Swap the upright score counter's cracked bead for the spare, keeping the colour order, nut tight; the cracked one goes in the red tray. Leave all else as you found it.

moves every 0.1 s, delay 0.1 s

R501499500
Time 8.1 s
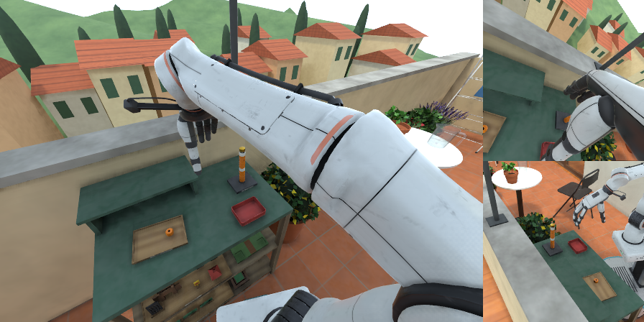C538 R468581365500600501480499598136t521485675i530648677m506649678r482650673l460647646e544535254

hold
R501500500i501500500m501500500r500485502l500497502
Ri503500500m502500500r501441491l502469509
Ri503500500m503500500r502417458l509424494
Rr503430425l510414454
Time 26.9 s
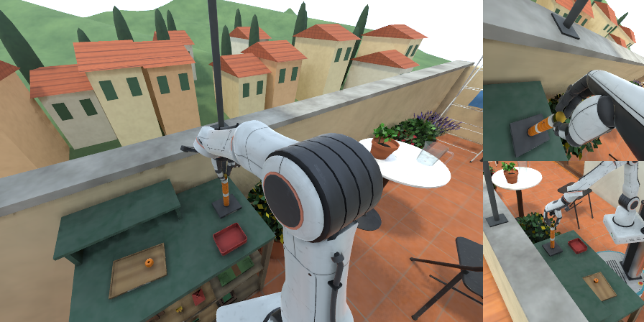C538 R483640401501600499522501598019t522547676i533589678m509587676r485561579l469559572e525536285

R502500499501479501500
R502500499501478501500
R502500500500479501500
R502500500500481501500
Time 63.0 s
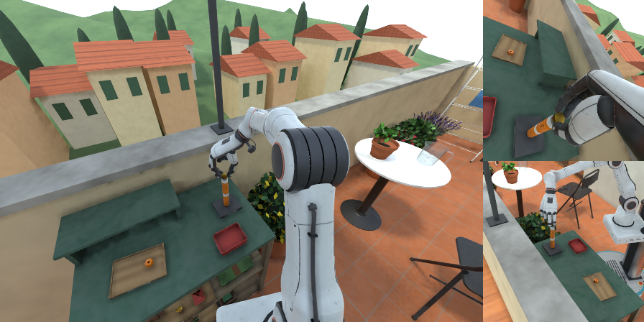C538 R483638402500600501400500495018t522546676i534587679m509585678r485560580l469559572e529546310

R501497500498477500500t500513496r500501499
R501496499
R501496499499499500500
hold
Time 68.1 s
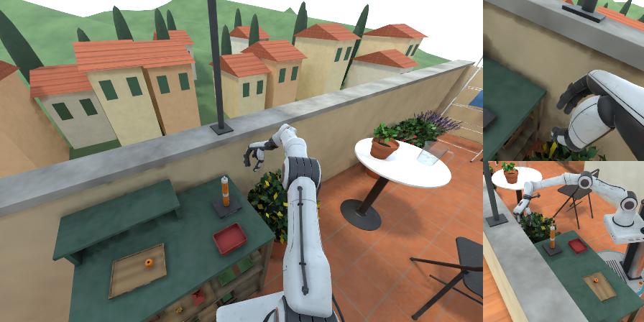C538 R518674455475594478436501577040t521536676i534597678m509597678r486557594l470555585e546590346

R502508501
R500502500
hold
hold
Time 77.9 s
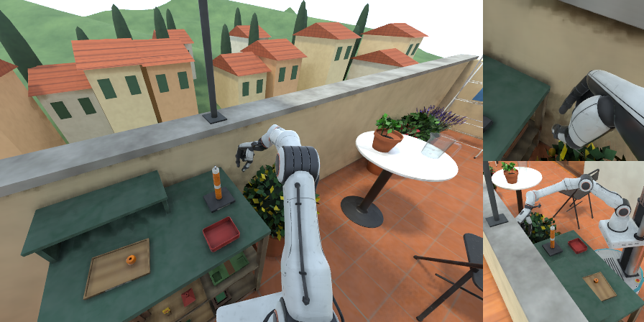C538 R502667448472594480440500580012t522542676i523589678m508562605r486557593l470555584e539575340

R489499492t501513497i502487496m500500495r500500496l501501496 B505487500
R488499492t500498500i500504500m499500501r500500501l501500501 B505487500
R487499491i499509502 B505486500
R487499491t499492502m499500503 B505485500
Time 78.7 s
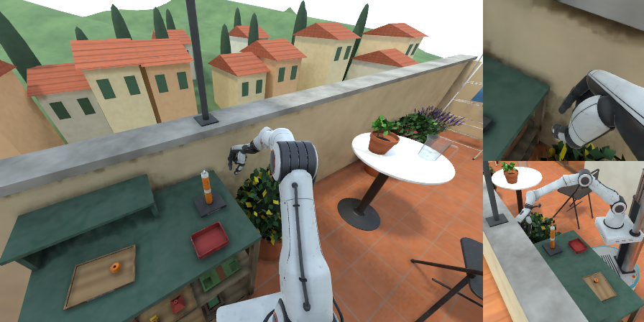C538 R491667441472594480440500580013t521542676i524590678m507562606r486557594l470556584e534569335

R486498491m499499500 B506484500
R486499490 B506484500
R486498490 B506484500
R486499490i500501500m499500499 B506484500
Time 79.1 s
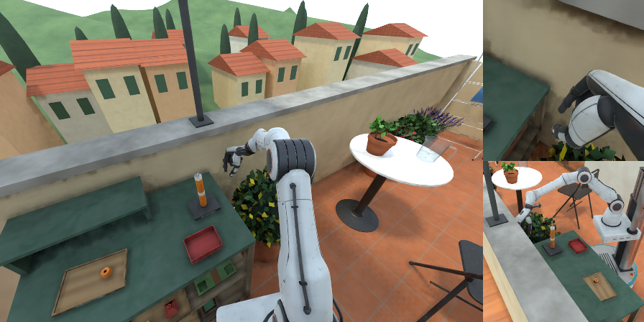C538 R484667437472594480440500580013t521542676i525590678m506562606r486557594l470556584e532566333

R486499490 B506484500
R485499490i501501500 B506484500
R486499490m499500500 B506484500
R486499490 B506484500
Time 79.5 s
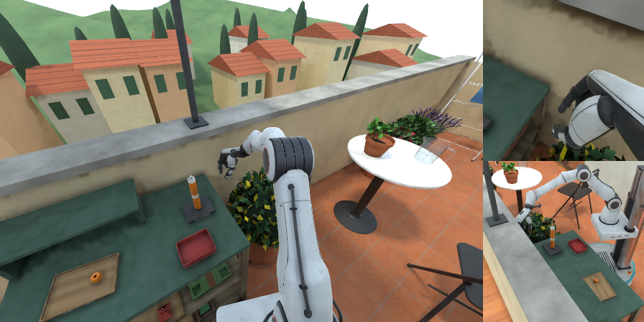C538 R478667433472594480440500580013t521542676i526590678m505562606r486557594l470556584e529563330

R486499490m499500500 B506484500
R487499490i500501500m499500500 B506484500
R487499491 B505484500
R487499491i501501500m498500500 B505485500
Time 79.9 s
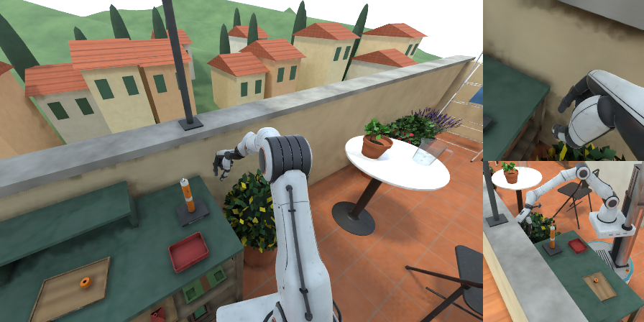C538 R472667429473594480440500580013t521542676i527590678m504562606r486557594l470556584e527561328

R488499491 B505486500
R487499491 B506486500
R488499491i500501500 B505486500
R489499492i500501500m498499500 B505487500
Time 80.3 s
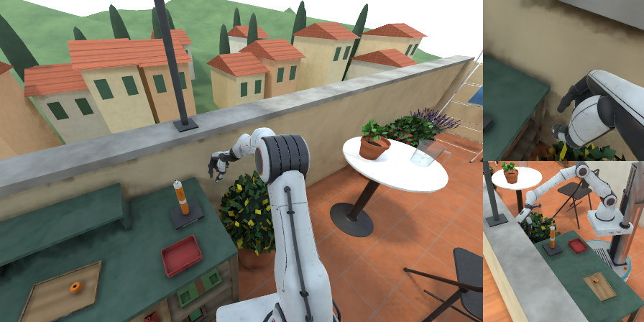C538 R466667426472594480440500580013t521542676i529590678m503562606r486557594l470556584e524559326

R490499492i501501500 B505487500
R489498493 B505488500
R491499493i501501500m498500500 B504489500
R491499493 B504489500
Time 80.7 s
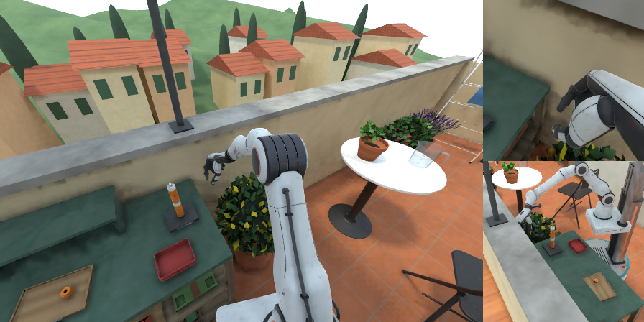C538 R461667422472594480440500580013t521542676i530591678m502562606r486557594l470556585e522558324

R491499493 B504489500
R492499494 B504490500
R493499494 B503492500
R494499495 B503493500
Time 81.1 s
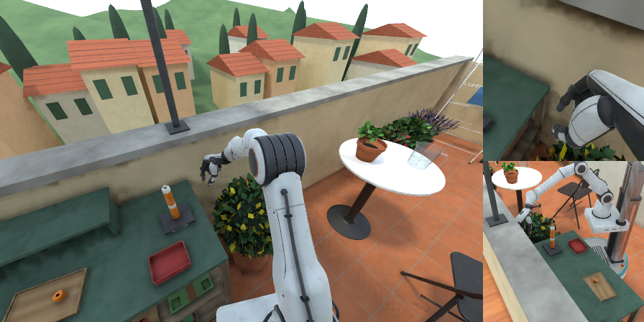C538 R457667420472594480440500580013t521542676i531591678m501562606r486557594l470556585e521557323

R494499495 B502493500
R495499496r499500500 B502493500
R495498496 B502494500
R496498497 B502495500
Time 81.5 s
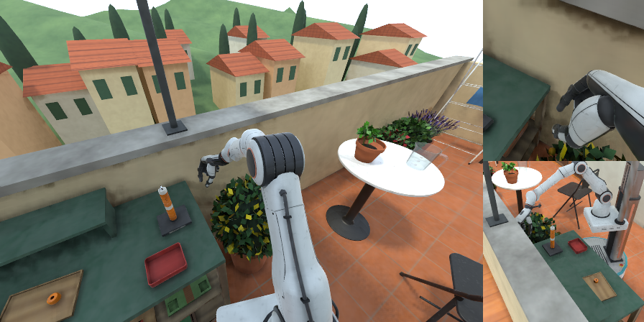C538 R454667418472594480440500580013t521542676i531591678m501562606r485557594l470556585e520556322

R497499497 B501497500
R499499498 B501497500
R499499498
hold
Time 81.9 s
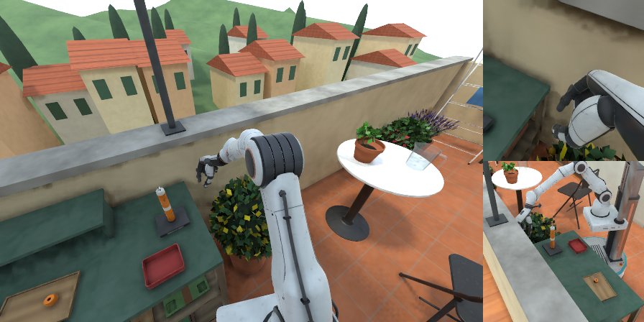C538 R453667417472594480440500580013t521542676i531591678m501561606r485557594l470556585e519556321

R499499499 B501500500
R498499499 B502499500
R498499497 B503497500
R498499494r499500500 B504495500
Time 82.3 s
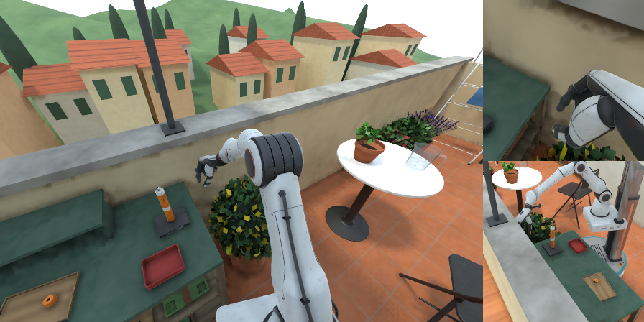C538 R452667417472594480440500580013t521542676i531591678m501561606r485557594l470556585e519556321

R497499492 B505494500
R495499491 B507493500
R494499489 B508492500
R494498489 B509491500
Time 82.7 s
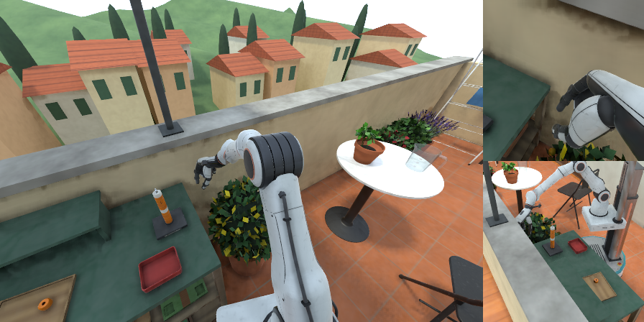C538 R450667414472594480440499580013t521542676i531591678m501561606r484557594l469556585e518555320

R494499488 B510491500
R493499487 B511490500
R492500486 B511489500
R493498486 B511489500
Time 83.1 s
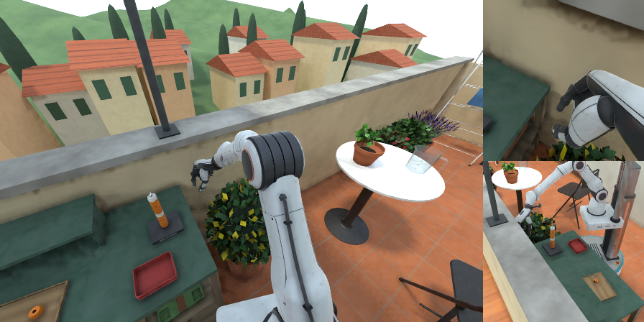C538 R447667409472594480440499580013t521542676i531591678m501561606r484557594l469556585e518553317

R493499486 B512489500
R492499486 B512489500
R492499487 B511489500
R493498488 B510490500
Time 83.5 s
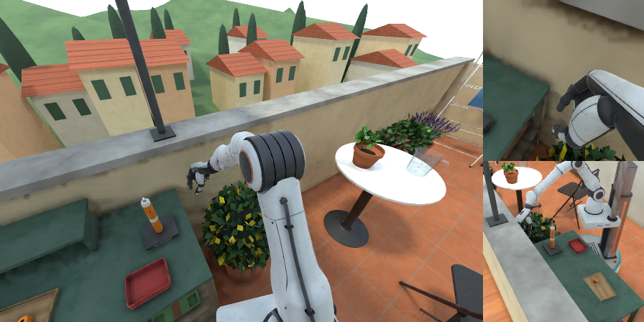C538 R444667403472594480440499580013t521542676i531591678m501561606r484557594l469556585e516551313

R494499488 B509491500
R494499489 B508492500
R496499491 B507493500
R497499493 B506494500
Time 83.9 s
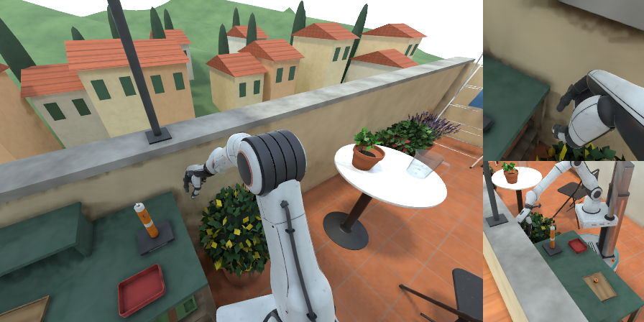C538 R440667399472594480440499580013t521542676i531591678m501561606r484557594l469556585e516549311

R497499494 B505495500
hold
R500499498 B502499500
hold
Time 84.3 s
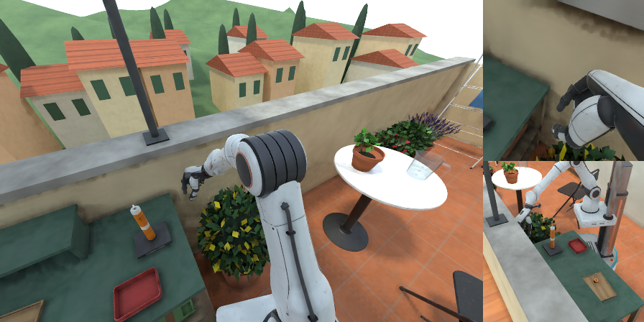C538 R439667396472594480440499580013t521542676i531591678m501561606r484557594l469556585e515548309

hold
R501499499
hold
hold
hold
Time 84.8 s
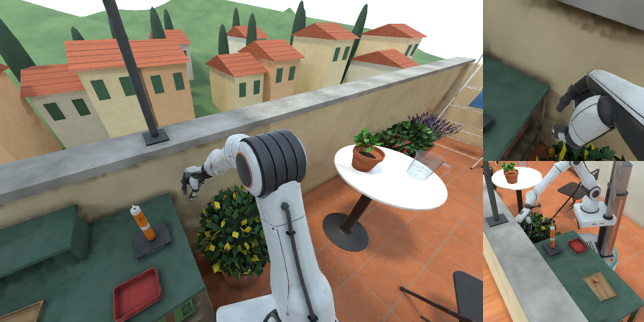C538 R439667396472594480440499580013t521542676i531591678m501561606r484557594l469556585e515548310

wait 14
R501499500501493498500
R502499500502486496500
R503500501502482495500
R503499500503482495500
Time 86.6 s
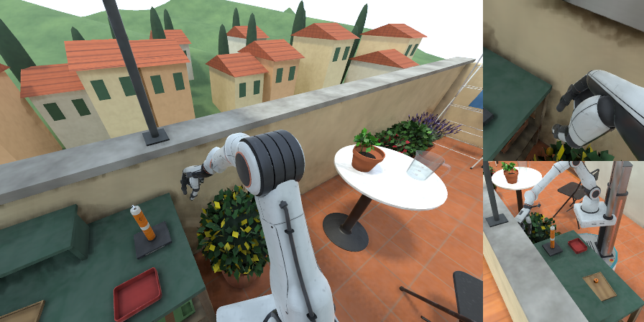C538 R439667396477595479432500574013t521542676i531591678m501561606r484557594l469556585e515550311

R503499499503482495500
R503499499503482496500
R503500500503482496500r501500500
R503500500504482496500
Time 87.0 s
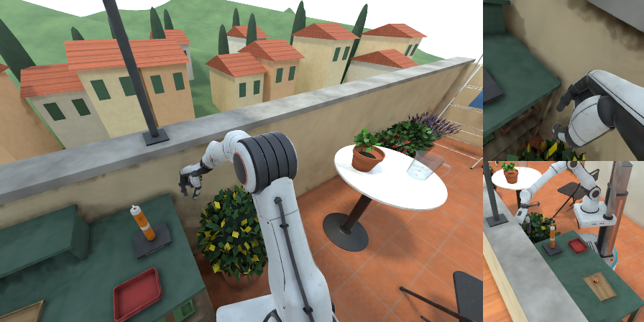C538 R441668396491597479415503552013t521542676i531591678m501561606r484557594l469556585e514553315

R502500499504482496500r500499500
R503501499504482496500
R503502499504482496500
R503503498503482497500r499500500
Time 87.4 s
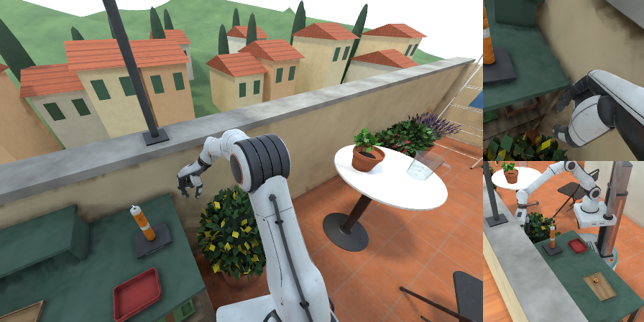C538 R443668397502599485404507528013t521542676i531591678m501561606r484557594l470556585e512556319

R502503498503482497500
R502504498504482496500
R502505498504482496500
R503506498503482497500l501500500
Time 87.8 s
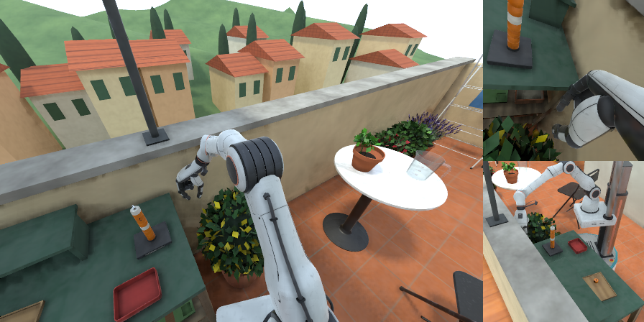C538 R444670397511599493401511501013t521542676i531591678m501561606r484557594l469556585e509559321

R502507498503483497500
R502507498504483496500
R502507497504484496500
R502506498503487498500
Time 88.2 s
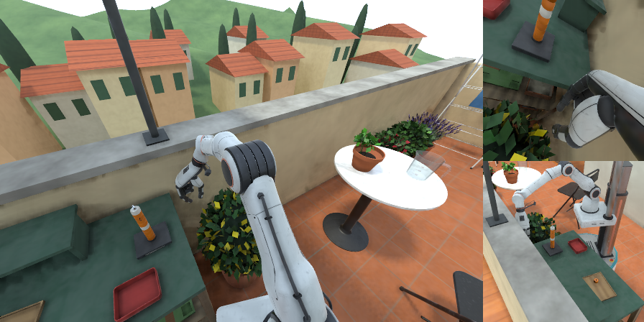C538 R445674396517598502405517475013t521542676i531591678m501561606r484557594l469556585e506563324

R501504498501492499500
R501500499
hold
hold
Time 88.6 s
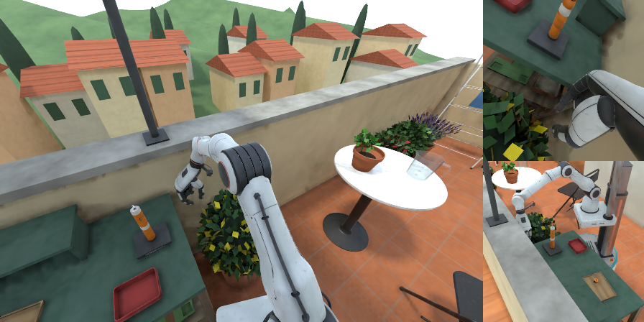C538 R445676396519598507409520464013t521542676i531591678m501561606r484557594l469556585e505565325

hold
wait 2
R502499500
hold
hold
